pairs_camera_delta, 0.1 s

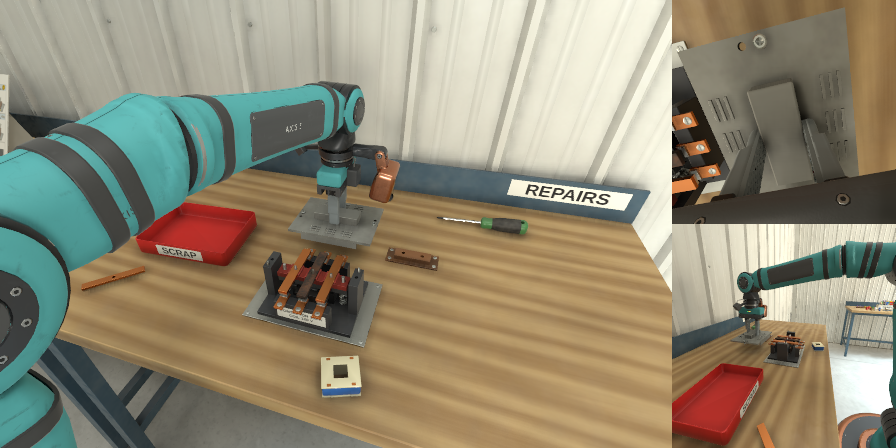R 4 -25 756, 1 81 59, 31 -56 77, 36. Base. Camera 515, -2 -81 -59

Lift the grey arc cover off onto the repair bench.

position x=+0 y=+35 z=+25 rotation rx=+0.2 ry=+0.1 rz=+0.0 grip=-10 | base forward=+0 left=+0 turn_left=+0.0
